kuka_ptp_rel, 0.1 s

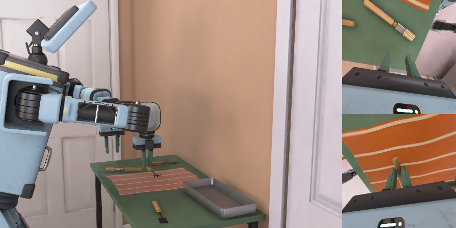R joints 99 9 -95 79 -98 82 -19, 494 7 70, 0 0 -100, 100 1 0, 14. L joints 100 57 -97 121 78 -80 -24, 398 249 83, 0 0 -100, -100 0 0, 36. Torso joints 465. Base. Camera 1 -1653 579, 34 93 -17, 94 -34 0

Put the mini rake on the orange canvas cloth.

R: PTP_REL {A1 -0.28, A2 -0.60, A3 -0.14, A4 -0.49, A5 -0.21, A6 -0.18, A7 0.17}
R: GRIP(0.0)
L: PTP_REL {A1 -0.01, A2 0.06, A3 0.00, A4 0.03, A5 -0.01, A6 0.02, A7 -0.03}
